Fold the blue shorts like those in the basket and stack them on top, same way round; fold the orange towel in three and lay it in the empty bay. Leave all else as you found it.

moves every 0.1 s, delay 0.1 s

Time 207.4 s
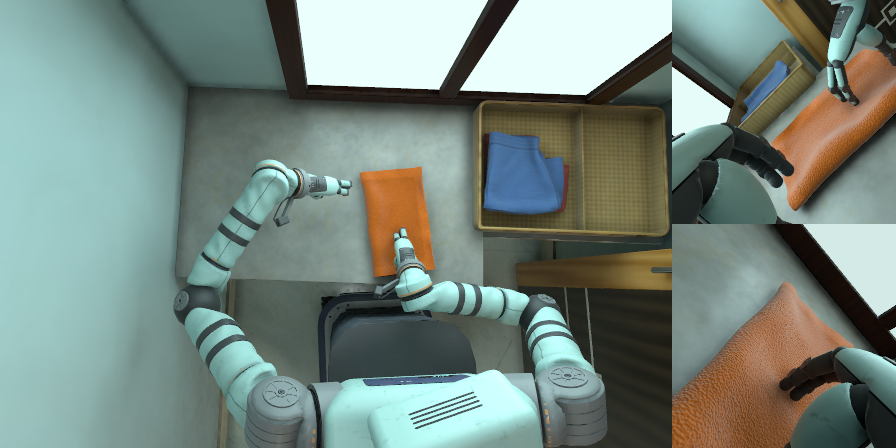C583 R543807268500600500498500600070t512498604i518580605m503581605e617775231 L502786301517598503402517486044t513489605i518432606m503432605e435751237

hold
R501500499t501500500
Ri500501500
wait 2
Rt500506500i500496500m500495500
R500501500
Ri500496500m500495500
Rt500506500i500495500m500495500
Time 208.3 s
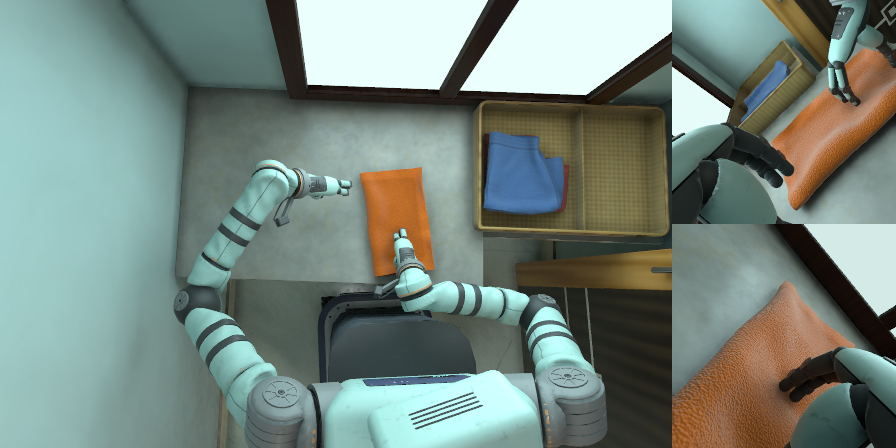C583 R543807268500600500498500600064t513502604i518578605m503578605e617775231 L502786301517598503402517486044t513489605i518432606m503432605e435751237

Rt500506500m500495500
Rt500506500i500495500m500495500
R501501499t500506500i500495500m500495500
Rt500506500i500495500m500495500
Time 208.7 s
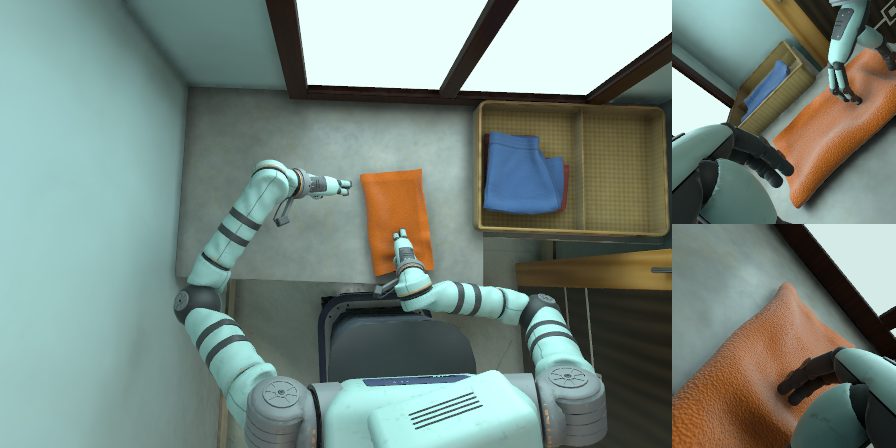C583 R543807268500600500498500600055t512506604i518574605m503574605e617775231 L502786301517598503402517486044t513489605i518432606m503432605e435751237

Rt500506500i500495500m500495500
Ri500495500m500495500
Rt500505500i500495500m500495500
Ri500495500m500495500
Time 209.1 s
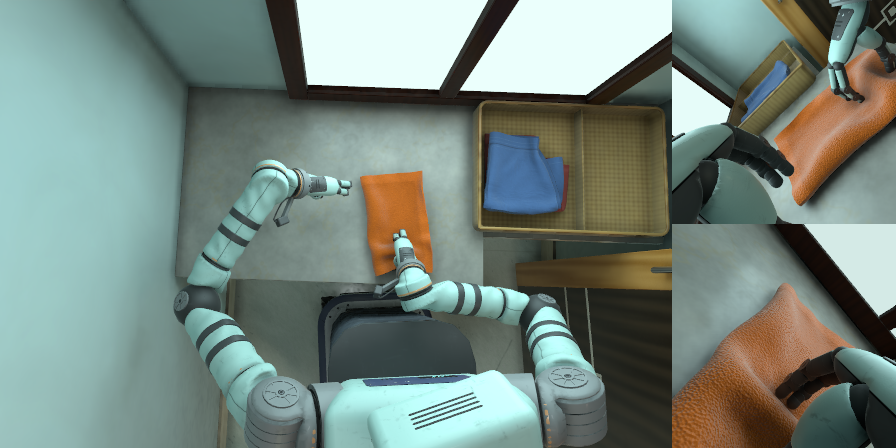C583 R543808268500600500498500600046t512510604i518568605m503569605e617775231 L502786301517598503402517486044t513489605i518432606m503432605e435751237

Rt501505500i500495500m500495500
Ri500495500m500495500
Rt500505500i500495500m500495500
R501500499i500495500m500495500
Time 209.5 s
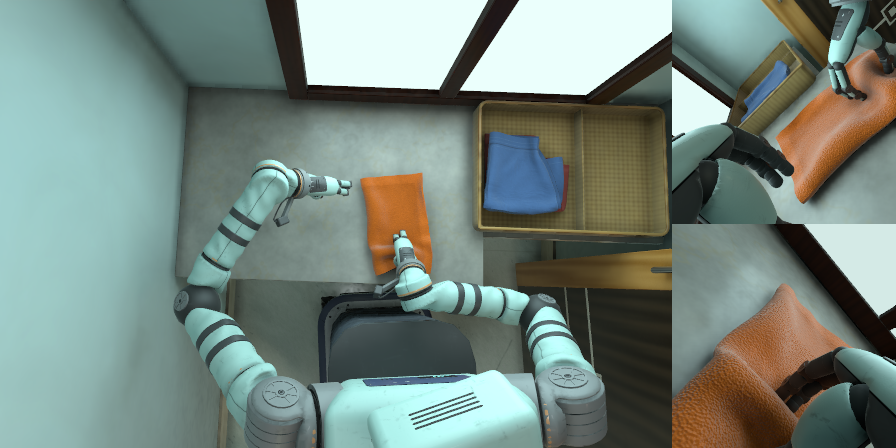C583 R543808268500600500498500600039t512512604i518564605m503565605e617775231 L502786301517598503402517486044t513489605i518432606m503432605e435751237

Rt500504500i500495500m500495500
Rt500505500i500495500m500495500
R500501499i500495500m500495500
Rt500505500i500494500m500495500
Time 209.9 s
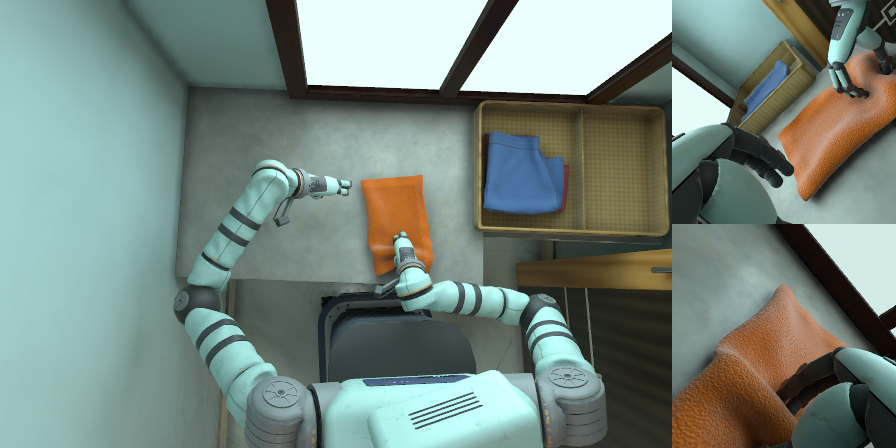C583 R543807269500600500498500600031t512515605i518559606m503559605e617775231 L502786301517598503402517486044t513489605i518432606m503432605e435751237

Rt500505500i500494500m500495500
Rt501506500i500494500m500495500
Ri500493500m500495500
Rt500507500i500492500m500495500
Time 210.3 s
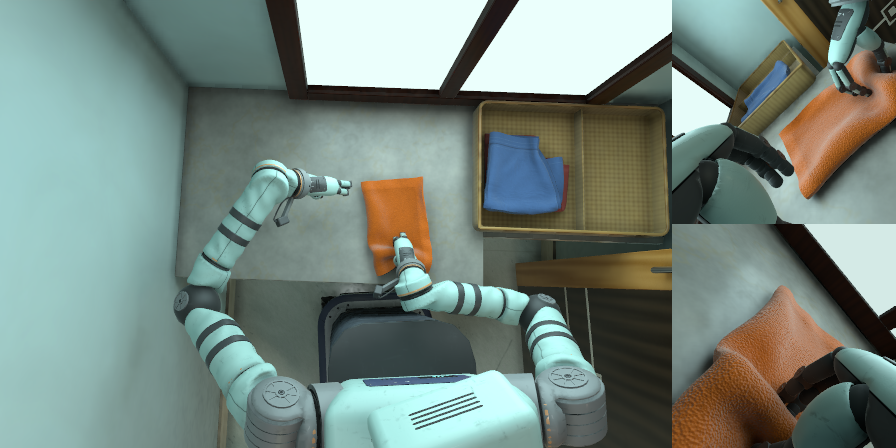C583 R543807269500600500498500600025t512517605i518554606m503555606e617775231 L502786301517598503402517486044t513489605i518432606m503432605e435751237

Rt500502500i500491499m500494500
Ri500490499m500494500
Ri500496498m500493499
R501501498m500493499
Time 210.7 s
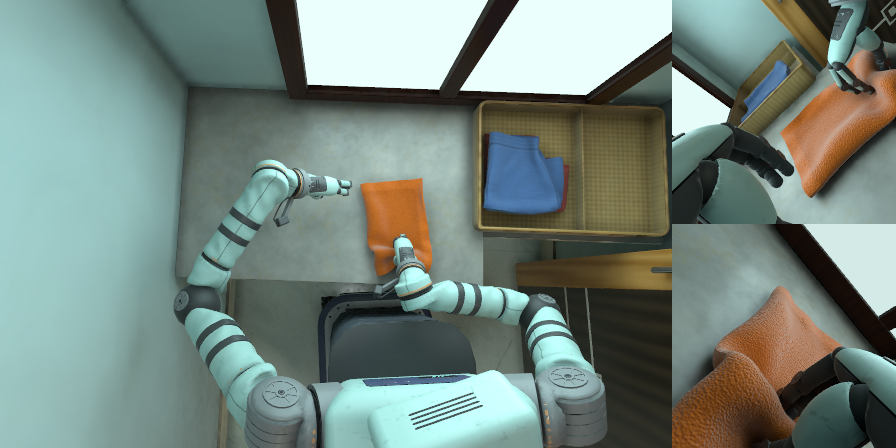C583 R543807269500600500498500600021t512515605i518548607m503550606e617775231 L502786301517598503402517486044t513489605i518432606m503432605e435751237

Rm500493499
Rt501506499i500497499m500498499
Rt502518496i499489497m501495497
Rt503531490i498481492m501491494
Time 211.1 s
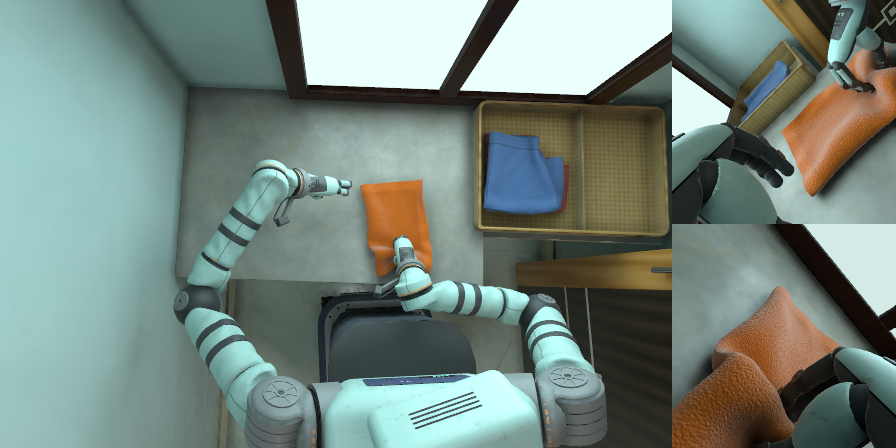C583 R543807268500600500498500600018t512517605i518548606m503548606e617775231 L502786301517598503402517486044t513489605i518432606m503432605e435751237

Rt504538484i498476488m501488493
Rt504535485m500488494
hold
R501500500t505534485i497478489
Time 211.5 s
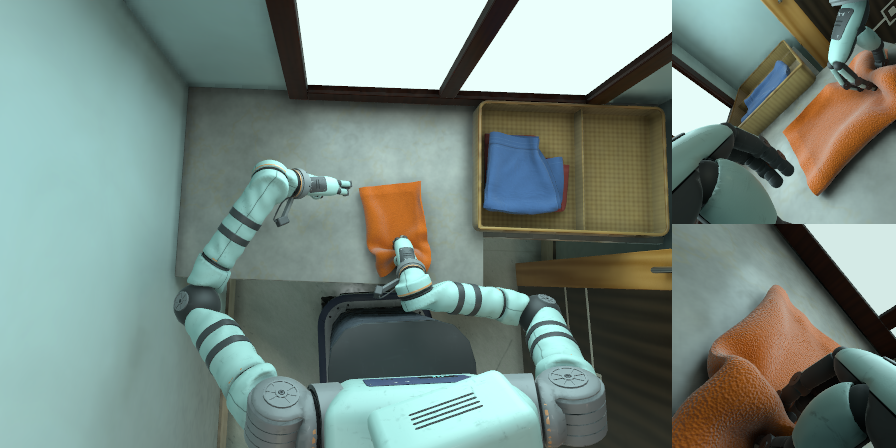C583 R543807268500600500498500600010t512522604i518544605m501545604e617775231 L502786301517598503402517486044t513489605i518432606m503432605e435751237

R501501500t505535484i498477488m504488495
R501501500t505536484i498477488
R501501500t505537484i497477488m502487494
R500501500i497477488m498487494
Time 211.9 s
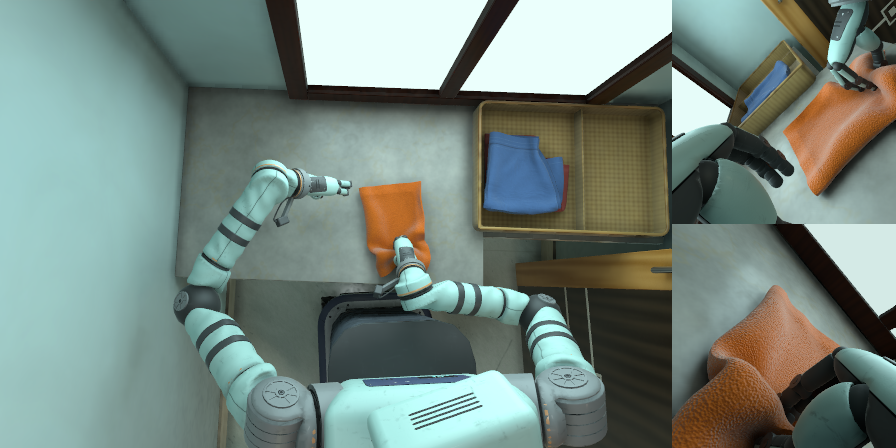C583 R543807269500600500498500600010t512521604i518542605m506544605e617775231 L502786301517598503402517486044t513489605i518432606m503432605e435751237

R500501500t505538483i497477487
R501501500t505539483i497477487m499487494
R501502500i497477487m500487493
R501502500
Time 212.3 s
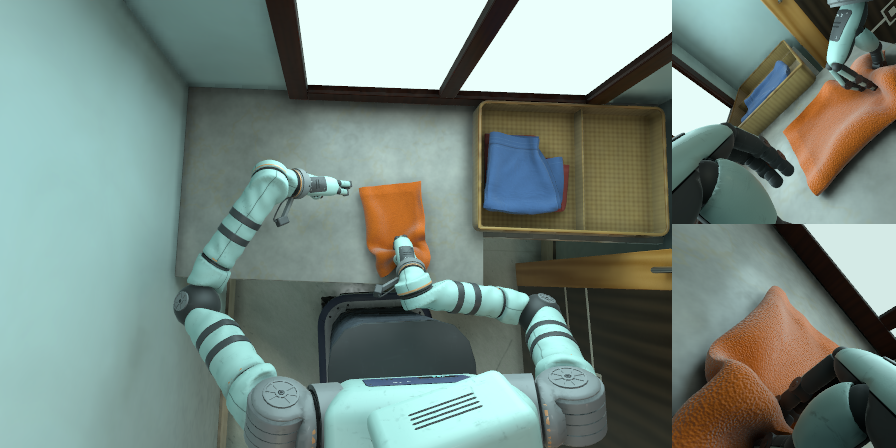C583 R543807269500600500498500600009t512520605i518541605m504543605e617775231 L502786301517598503402517486044t513489605i518432606m503432605e435751237

R501501500t506540482i497477487m500487493
R501501501t506541482m502487493
Ri497477486
R501502500m502486493
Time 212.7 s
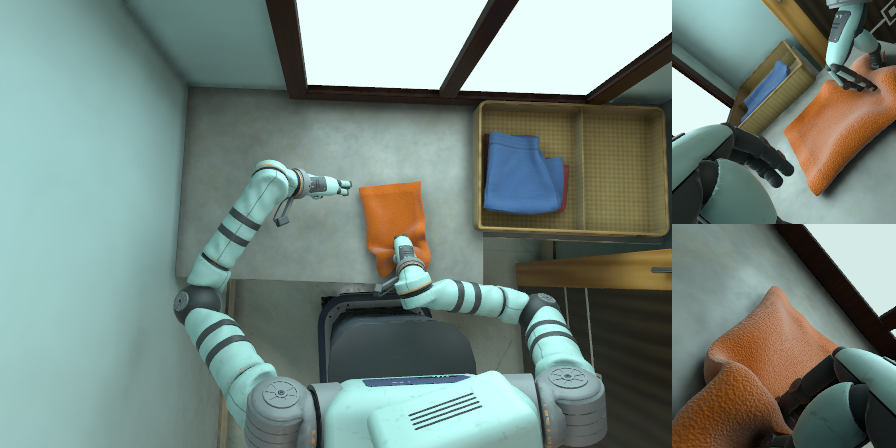C583 R543807270500600500498500600009t511519605i518541605m503542605e616775231 L502786301517598503402517486044t513489605i518432606m503432605e435751237

R501502500i497477486
Rm502487493
R501502501
hold
R501501501
hold
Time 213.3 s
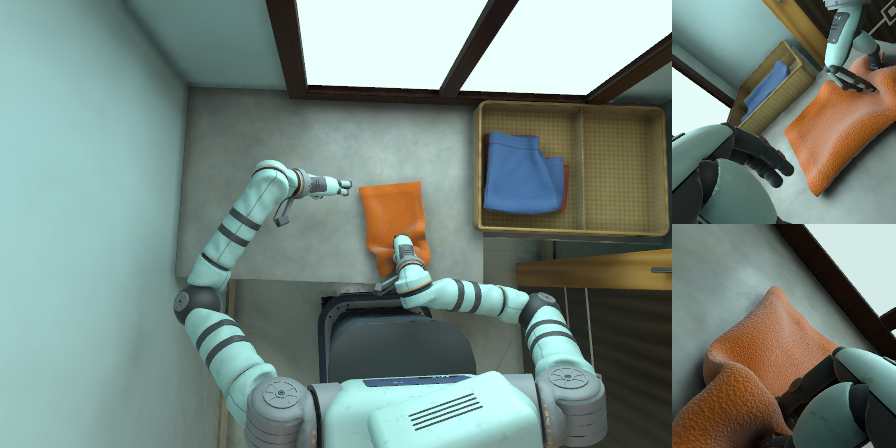C583 R543807270500600500498500600009t511519605i518541605m503542605e616775232 L502786301517598503402517486044t513489605i518432606m503432605e435751237

R501502500
R501502500
hold
R501502501
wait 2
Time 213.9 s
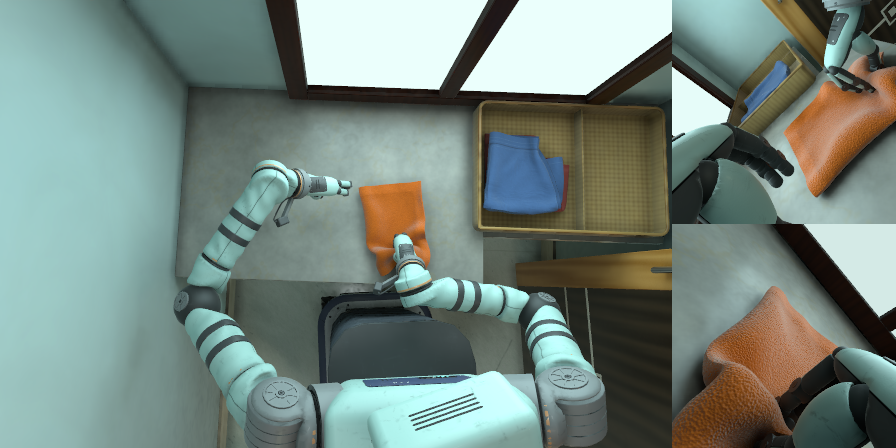C583 R543807271500600500498500600009t511519605i518541605m503542605e616775232 L502786301517598503402517486044t513489605i518432606m503432605e435751237

hold
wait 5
R501497500501500500500
R501492501502500500500
R501486501503500500500
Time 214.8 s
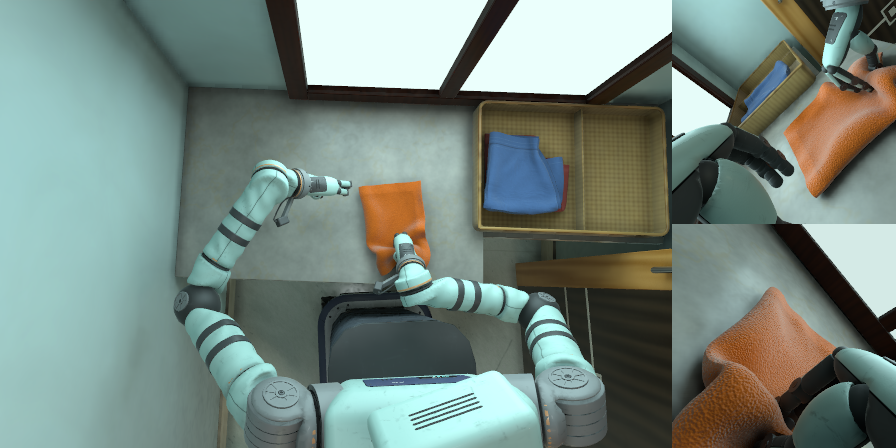C583 R543806271500600501498499600009t511519605i518541605m503542606e616775232 L502786301517598503402517486044t513489605i518432606m503432605e435751237

R500481501504500500500
R500479502505500500500
R500478503505499500500e498498505 L500498499
R500479504505499500500m502486492e498497507
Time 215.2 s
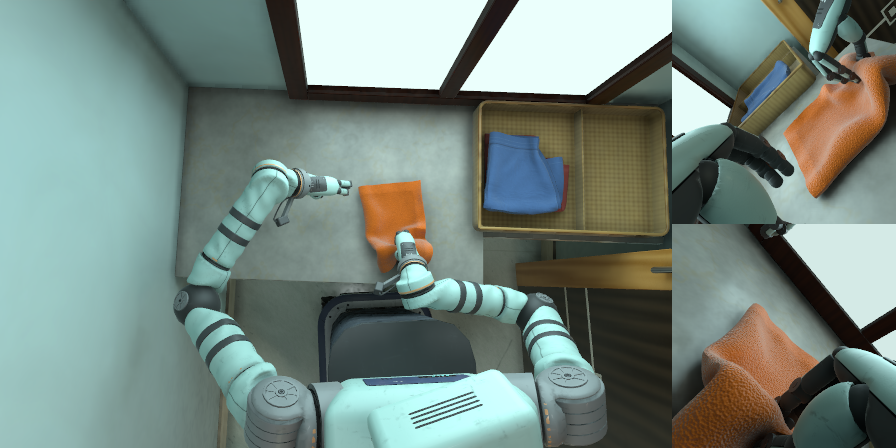C583 R543798273500600507498493600009t511520605i518541605m503542606e615775232 L502786301517598503402517486044t513489605i518432606m503432605e435750237

R500480506505500500500e497497505
R500480507505500500500e496498505
R500480506505500500500e496498506
R500481507506500501500e496498507
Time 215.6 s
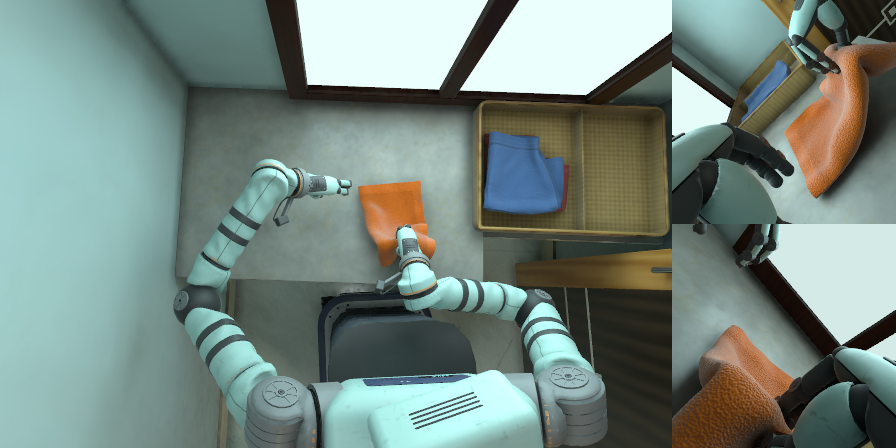C583 R543789276500599514497486599009t511520605i518541605m502543606e613774234 L502786302517598503402517486044t513489605i518432606m503432605e435750237

R499480508506500501500t506541481e497496508
R499481509505500500500i496476486e496495509
R499482509505500500500e496495509
R500486507504500500500e498496508
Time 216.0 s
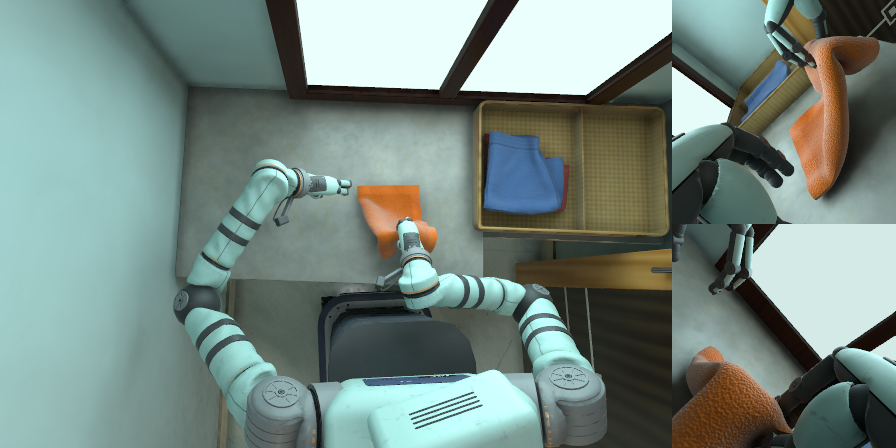C583 R542781281499598522498478597009t511520605i518542605m502543607e611773237 L502786302517598503402517486044t513489605i518432606m503432605e435750237

R500489505503500500500t506541481m502485491
R500494502502500500500
R501497500502500500500m502484491
Rt506541481
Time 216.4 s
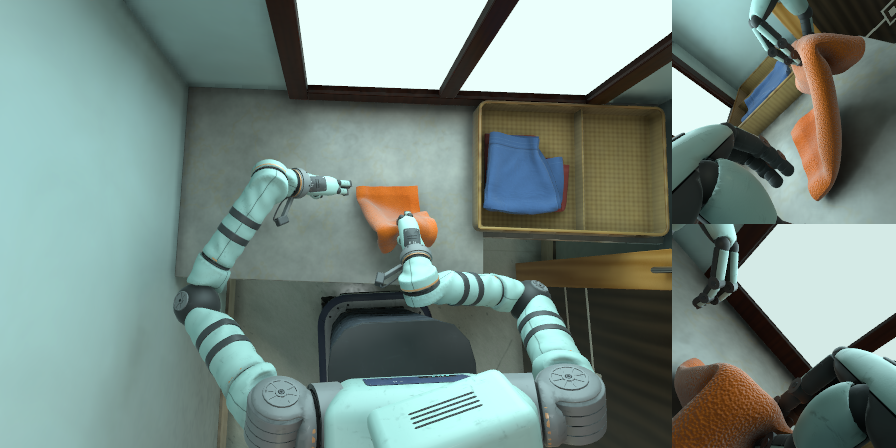C583 R542779282500597525498475597009t511521605i518542605m504544607e611772239 L502786302517598503402517486044t513489605i518432606m503432605e435750237

R501499499
hold
hold
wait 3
R500494501
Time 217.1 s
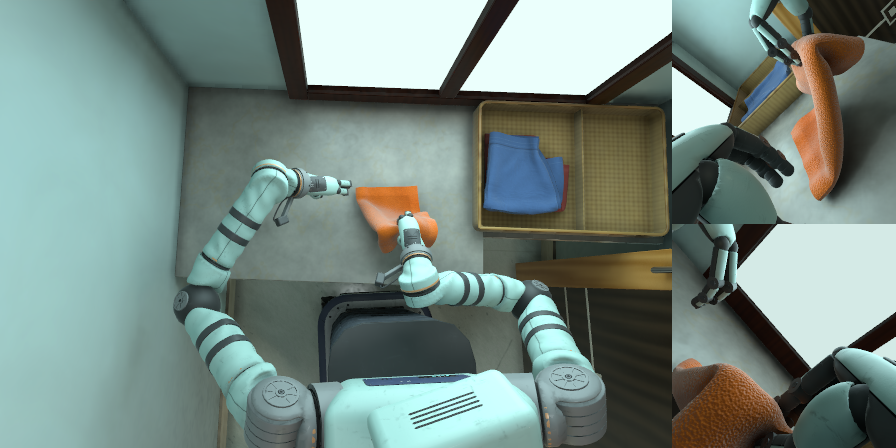C583 R542779282500597525498475597009t511521605i518542605m503544607e611772239 L502786302517598503402517486044t513489605i518432606m503432605e435750237

R500488504502500500500
R501483507503501501500
R502480509504501501500
R502478510504500500500
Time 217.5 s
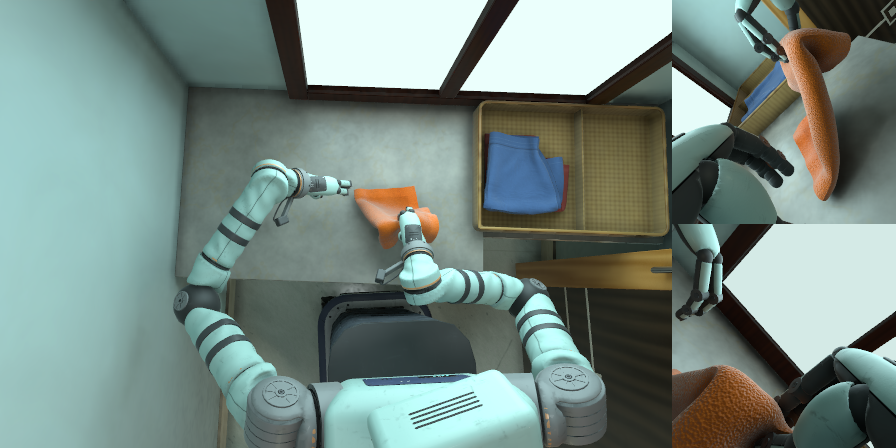C583 R542773285499596528499472596009t511521605i518542605m503544607e609771240 L502786302517598503402517486044t513489605i518432606m503432605e435750237

R502477511504501500500e496492512
R503478511505501500500
R504478511505501500500
R506478511504502500500
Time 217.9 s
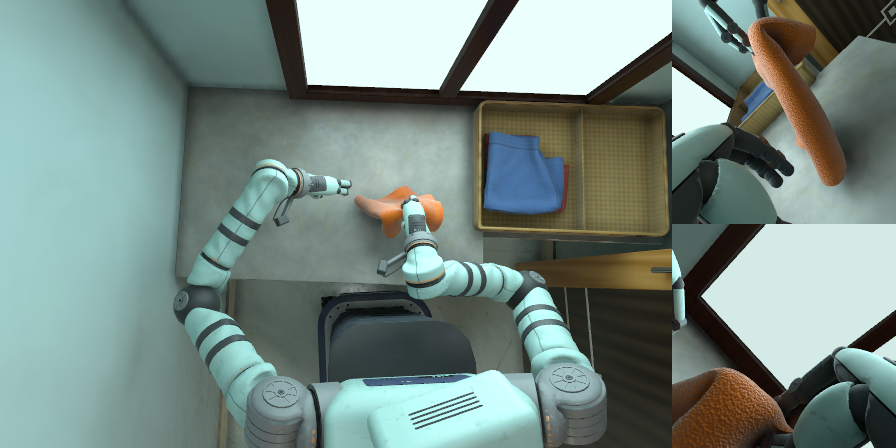C583 R543762292500594534500466594009t510521605i518542605m503544608e607769245 L502786302517598503403517486044t513489605i518432606m503432605e435750237

R507479511503502500500
R508480511504501500500
R509480511504501500500e504491512
R511480511503502500500e505491511
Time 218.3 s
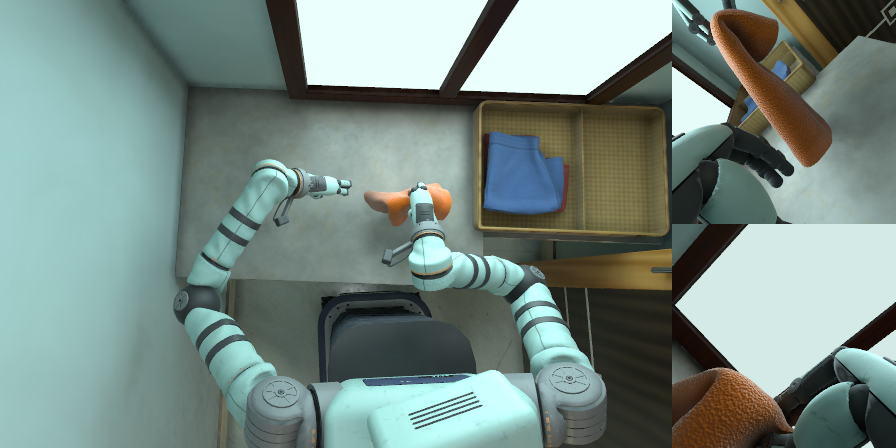C583 R546755296501593538502462593009t510521605i518542605m503544608e606766248 L502786301517598503402517486044t513489605i518432606m503432605e435750237

R514481511503502500500
R515483511503502500500i495475485
R516485510502502500500
R518486510502502500500
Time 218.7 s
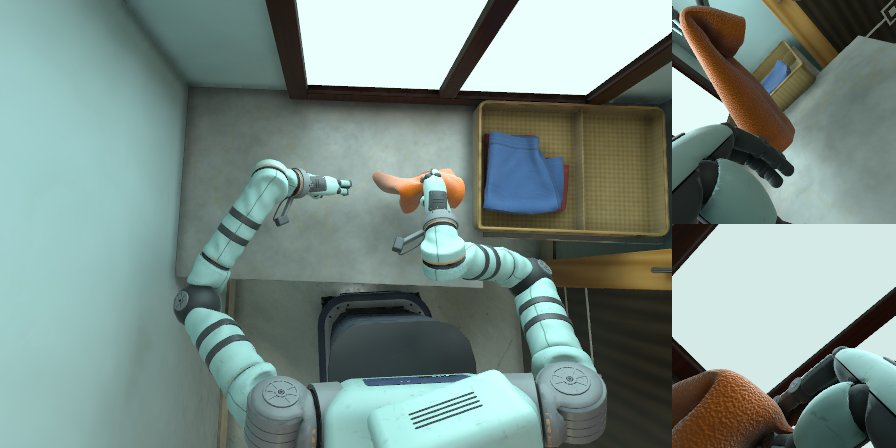C583 R552748302502592540505460591009t510521605i518542605m503544608e608763251 L502786302517598503402517486044t513489605i518432606m503432605e435750237

R518488509502502500500
R516490507502502500500t507541481
R512493504e511494504
R506496501
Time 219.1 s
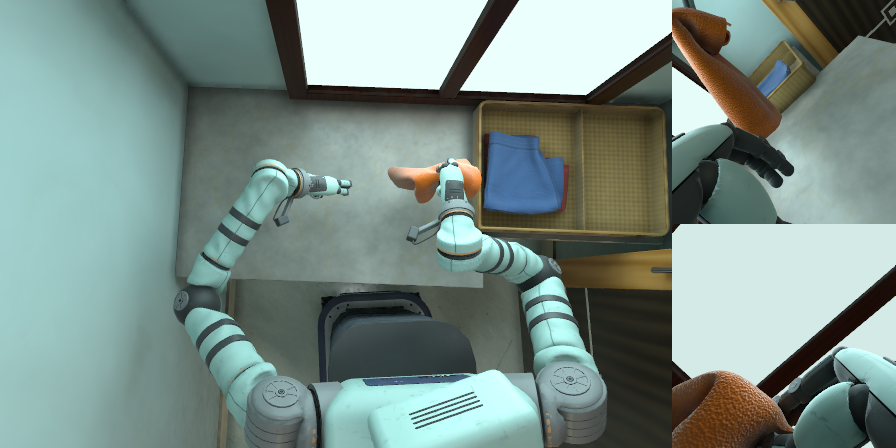C583 R559745306503591542507458591009t510522605i519542605m503545608e612761252 L502786302517598503402517486044t513489605i518432606m503432605e435750237

R502497500
R501498499
R501499499501500500500
hold
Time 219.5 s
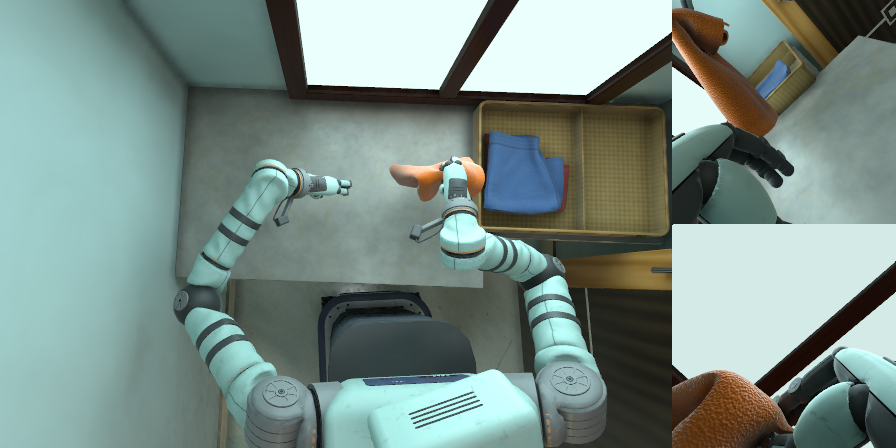C583 R560744306503591542508458590009t510522605i519542605m503545608e613761253 L502786302517598503402517486044t513489605i518432606m503432605e435750237

hold
R500498498
hold
hold
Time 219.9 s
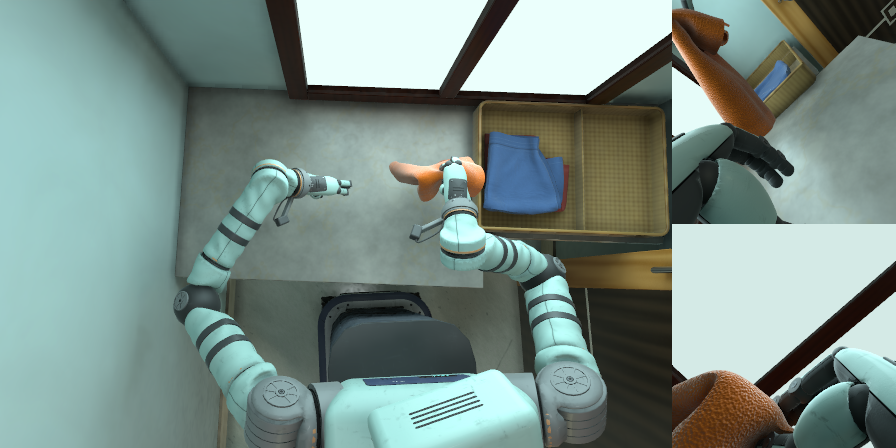C583 R559744306503591542508458590009t510522605i519542605m503545608e613761253 L502786302517598503402517486044t513489605i518432606m503432605e435750237

hold
hold
hold
hold
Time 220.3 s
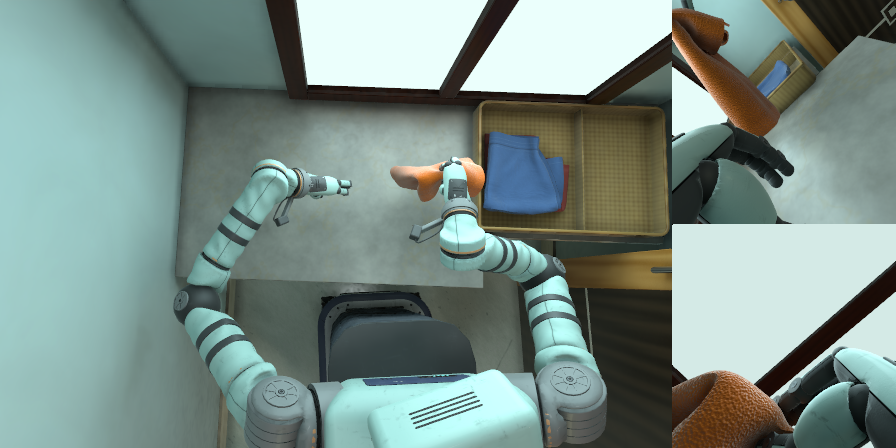C583 R559744306503591542508458590009t510522605i519542605m503545608e613761253 L502786302517598503402517486044t513489605i518432606m503432605e435750237

hold
hold
hold
hold
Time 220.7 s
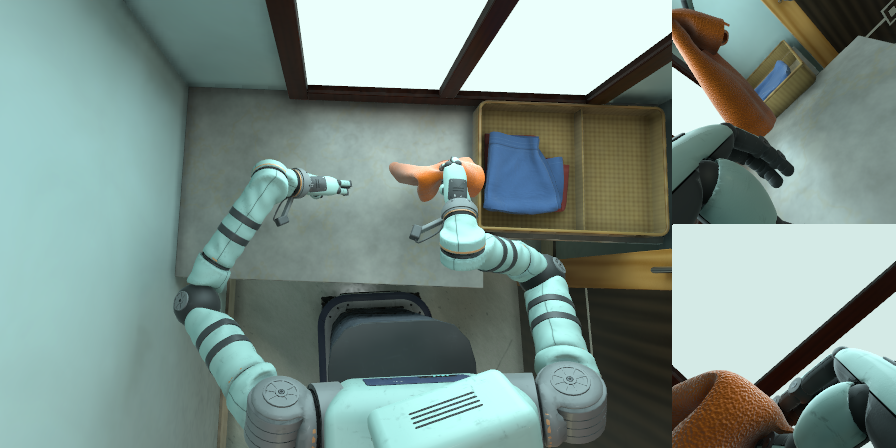C583 R559744306503591542508458590008t510522605i519542605m503545608e613761253 L502786302517598503402517486044t513489605i518432606m503432605e435750237

hold
hold
R506495501
R512492504
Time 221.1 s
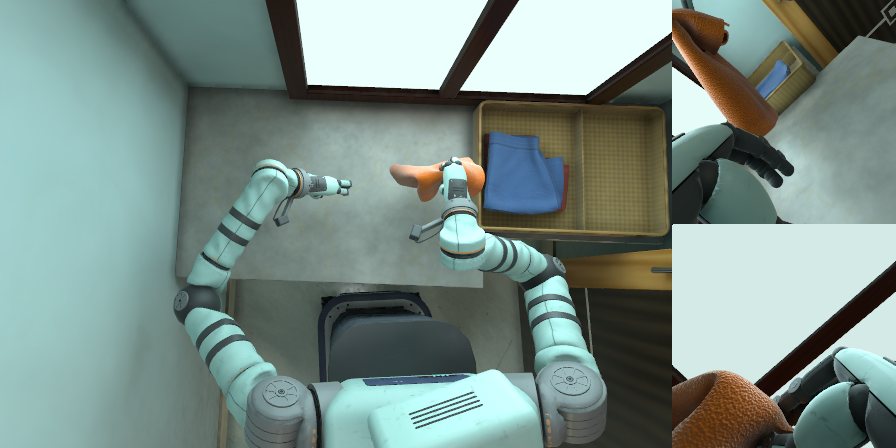C583 R560744306503591542508458590008t510522605i519542605m503545608e614761253 L502786302517598503402517486044t513489605i518432606m503432605e435750237

R518489506501501500500
R523486508m502482489
R525486509e522488503
R526487509502501499500e525487502
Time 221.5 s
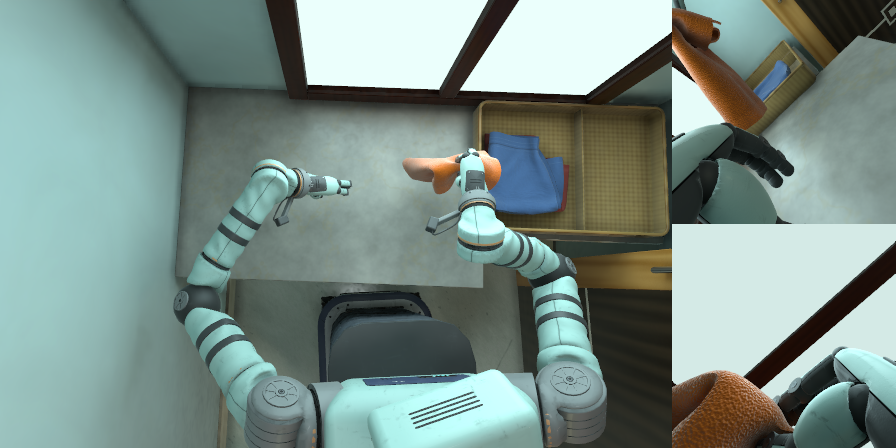C583 R569739310504591542508458590008t510522605i519542605m503545608e620758254 L502786302517598503403517486044t513489605i518432606m503432605e435750237

R527489508e526489500
R528491508e526490497
R528494508e526490494
R528496508501501499500e525490493
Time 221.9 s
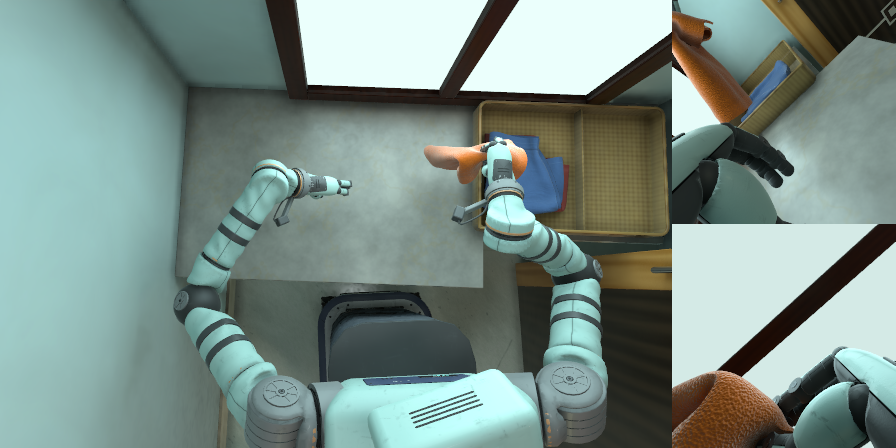C583 R581736314505590543509456590008t510522605i519542605m503545608e631753252 L502786302517598503402517486044t513489605i518432606m503432605e435750237

R528496508500501499500e523490493
R528496508500501499500e522490492
R529497508500501498500e521490490
R529497508500501498500e520491490
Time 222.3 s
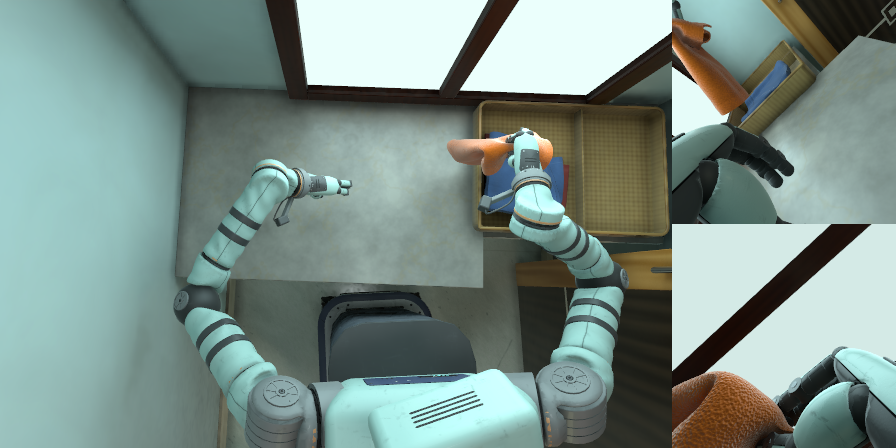C583 R596735319508590542509457590008t510522605i519542605m503545608e641749248 L502786302517598503402517486044t513489605i518432606m503432605e435750237

R528497507500501499500e518491490
R528497507501501499500
R528497507501501499500
R528498507500501498500
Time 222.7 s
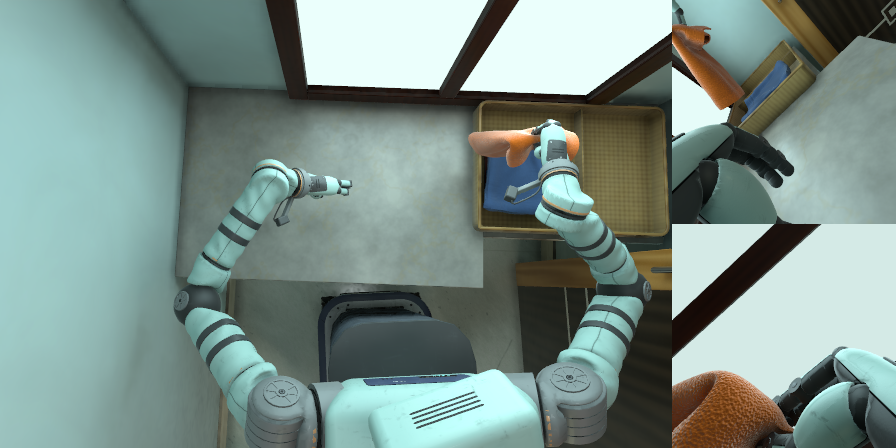C583 R606735322509590542510457590008t509522605i519542605m503545608e649746244 L502786302517598503402517486044t513489605i518432606m503432605e435750237

R528497507500501498500
R527497506500501499500
R522498505500501499500
R516499503
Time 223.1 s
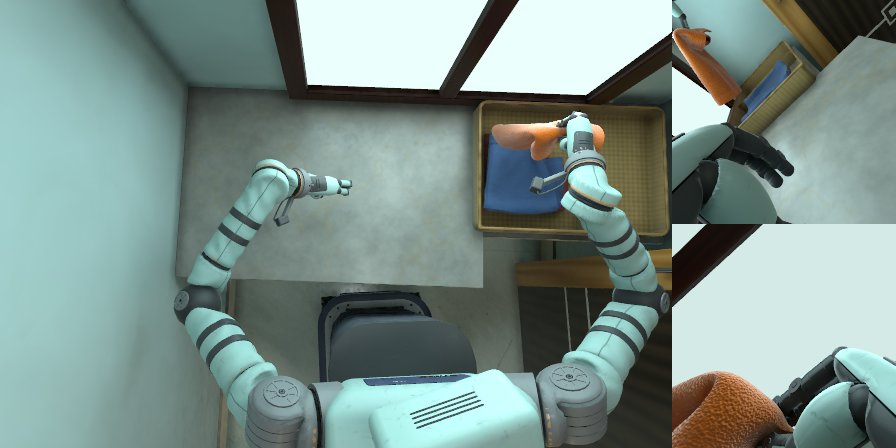C583 R618735326512590541511458590008t509522605i518542605m503545608e654743240 L502786302517598503402517486044t513489605i518432606m503432605e435750237

R508498501
hold
hold
hold
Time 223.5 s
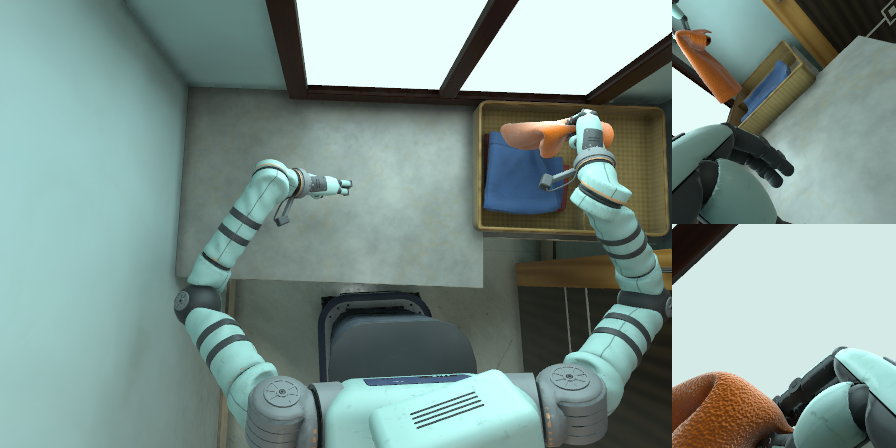C583 R620735326512590541511458590008t509522605i518542605m503545608e655742239 L502786302517599503402517486044t513489605i518432606m503432605e435750237

hold
hold
R499498498
hold
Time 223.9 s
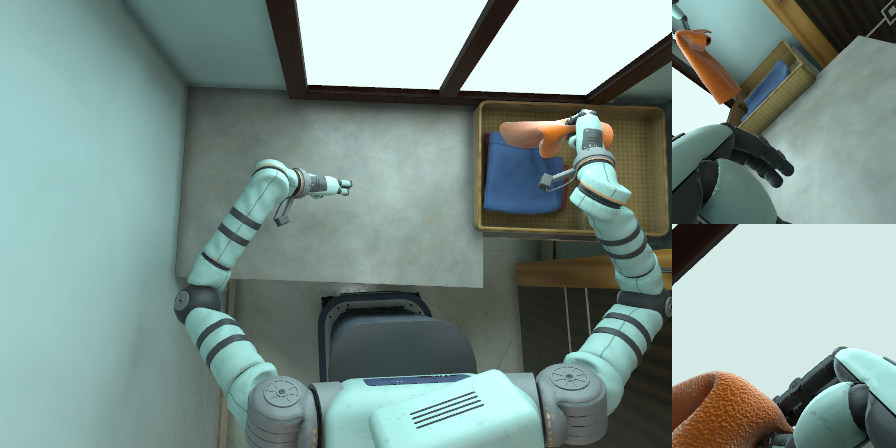C583 R620735326512590541511458590008t509522605i519542605m503545608e655742239 L502786302517599503402517486044t513489605i518432606m503432605e435750237

R499498498
hold
hold
hold
Re487514504
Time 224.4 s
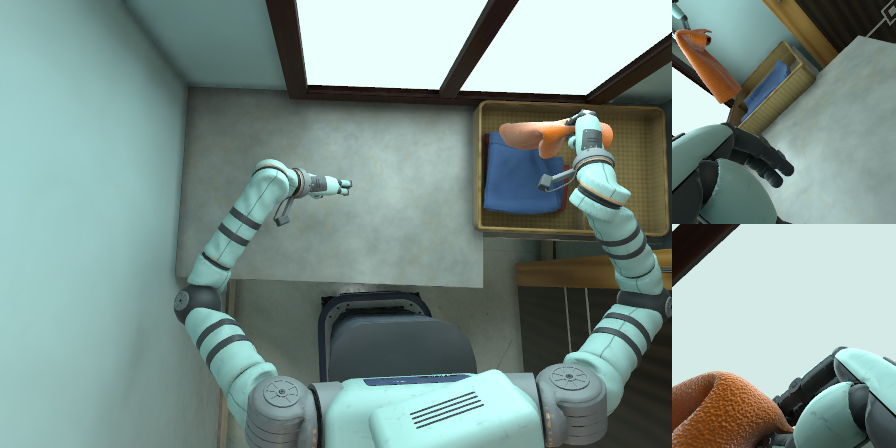C583 R620735326512590541511458590008t509522605i519542605m503545608e655742239 L502786302517599503402517486044t513489605i518432606m503432605e435750237

Re472530508
R499498499e463535509
Re459532510
Re457527510
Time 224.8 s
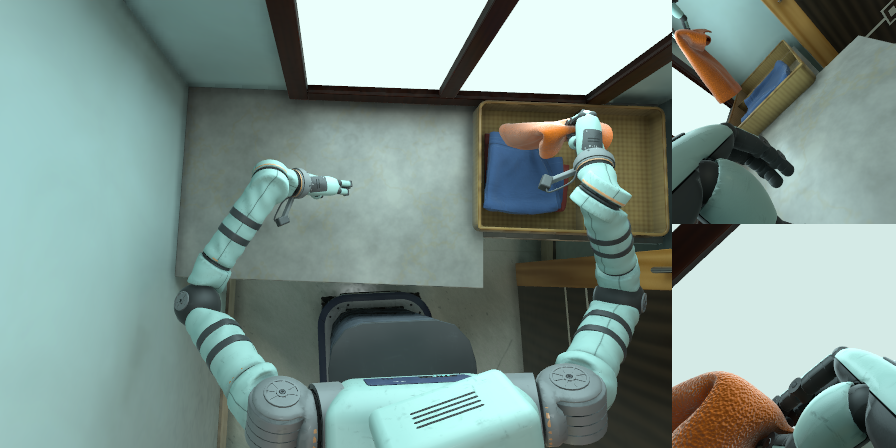C583 R620735326511591541511458590008t509522605i519542605m503545608e641756242 L502786302517599503402517486044t513489605i518432606m503432605e435750237

Re455523509
Re453518509
Re464511507
hold
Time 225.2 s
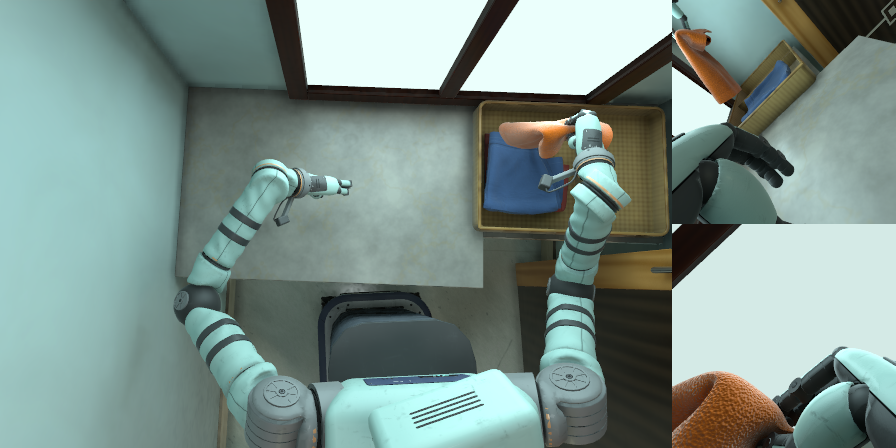C583 R620735326511591541511458590008t509522605i519542605m503545608e622764246 L502786302517598503402517486044t513489605i518432606m503432605e435750237

R500498499
hold
hold
hold
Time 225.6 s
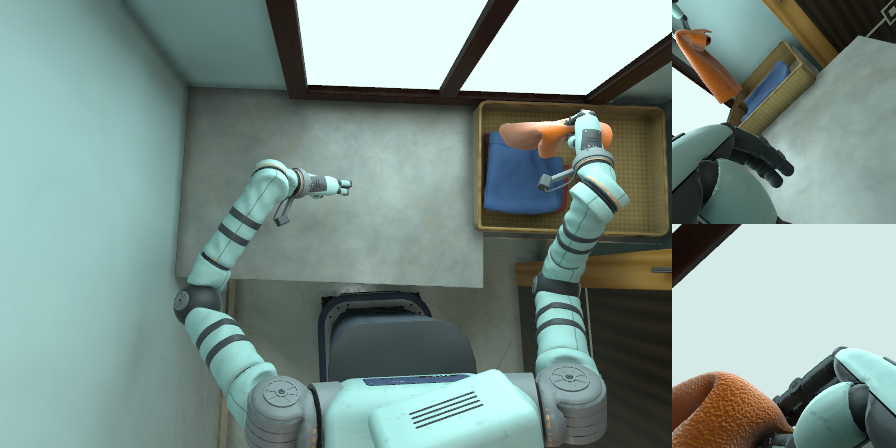C583 R620735326512590541511458590008t509522605i519542605m503545608e622764246 L502786302517598503402517486044t513489605i518432606m503432605e435750237

hold
R505498500
R512498501500501499500
R518498503
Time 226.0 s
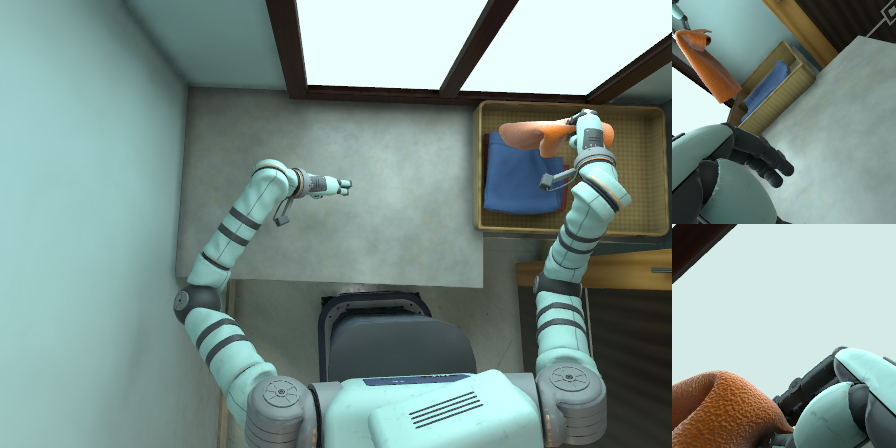C583 R623735327513591540511458590008t509522605i518542605m503545608e623764246 L502786302517598503402517486044t513489605i518432606m503432605e435750237

R522498504500501499500
R524499505500501498500
R525498505500502498500
R524498505499502498500
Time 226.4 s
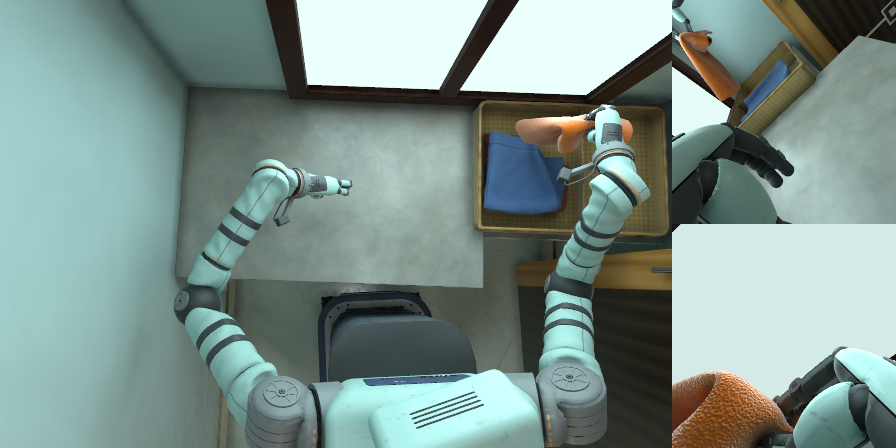C583 R633735329515591539512459590008t509522605i519542605m503545608e629761245 L502786302517598503402517486044t513489605i518432606m503432605e435750237

R524498504
R524498504500501499500
R524499505500502498500
R524499505
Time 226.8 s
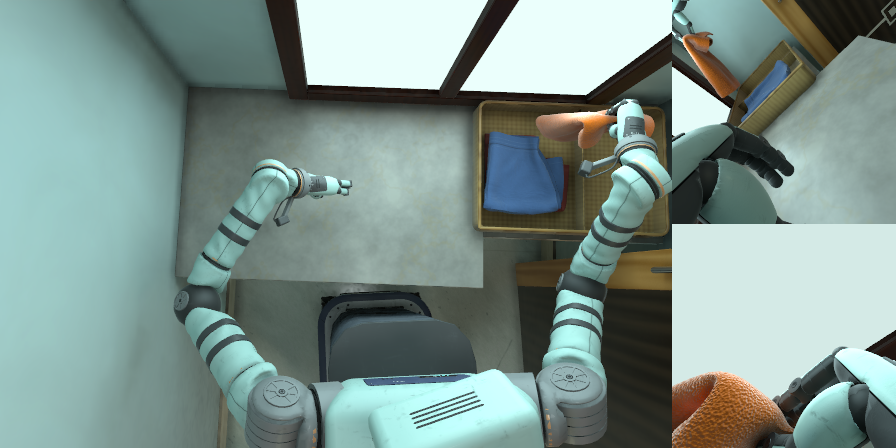C583 R645735332519591537513460591008t509522605i518541605m503544608e634758245 L502786302517598503402517486044t513489605i518432606m503432605e435750237

R524499504500501498500
R524498504499501498500
R524498504499502498500
R524499504
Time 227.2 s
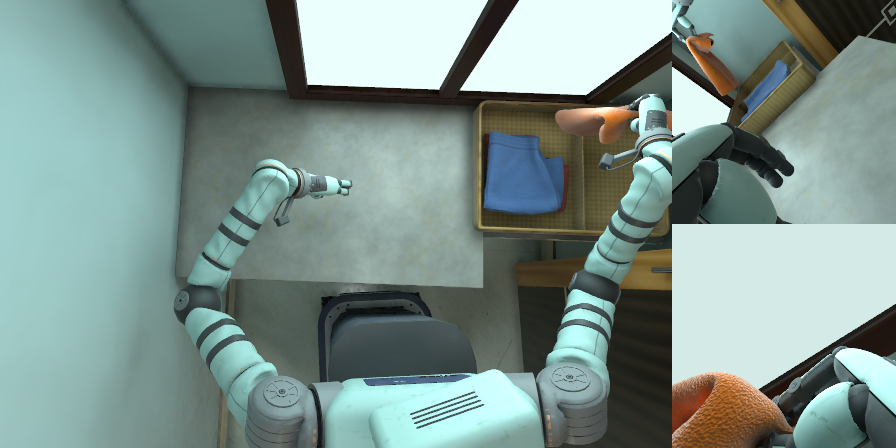C583 R656735335521591536514461591008t509522605i518541605m503544608e639755245 L502786302517599503402517486044t513489605i518432606m503432605e435750237

R524499504
R524498503500500499500
R524499503
R524499504500501499500
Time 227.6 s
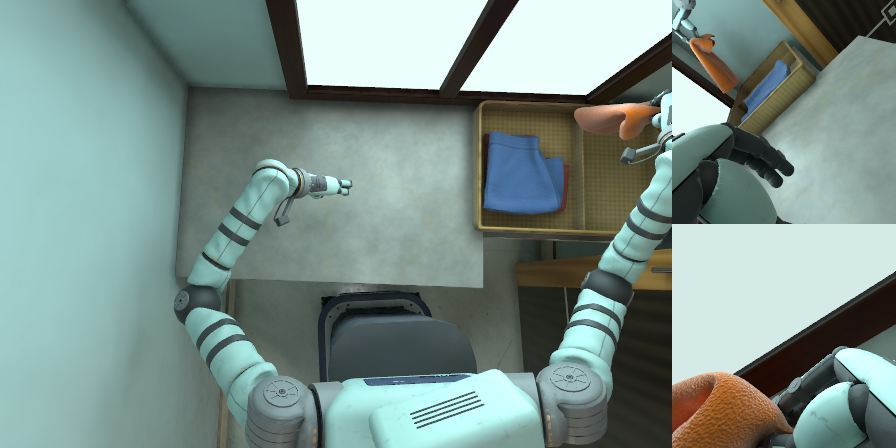C583 R665736337522591535514462591008t509522605i518541605m503544608e643751245 L502786302517599503402517486044t513489605i518432606m503432605e435750237

R524500504
R524500504500501498500
R523501504
R521505503500500498500
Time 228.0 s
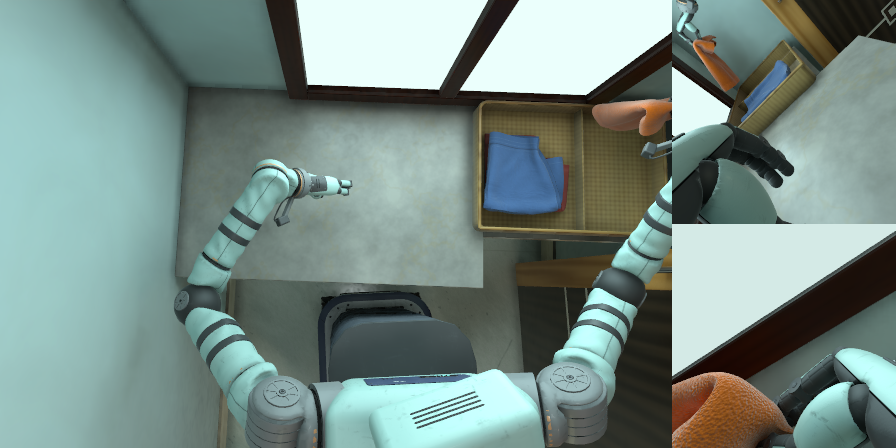C583 R676737339524591534515462591008t509522605i518541605m503544608e647747245 L502786302517599503402517486044t513489605i518432606m503432605e435750237

R518510503
R513516502500501499500
R508520501500501499500
R503522501
